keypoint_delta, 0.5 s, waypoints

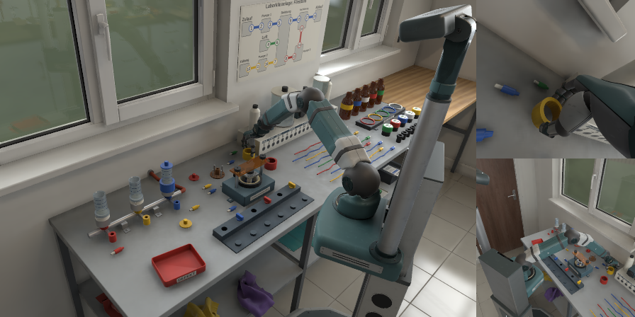R 102 974 1646, 0 100 0, -44 0 90, 54, tips 15 11 124, 22 80 125, 4 80 125. Base. Camera 1025, 3 53 85, 100 -5 0

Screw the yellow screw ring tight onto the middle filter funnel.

R500382500494500513507499487t501510499i500491499m500497499 B500500500
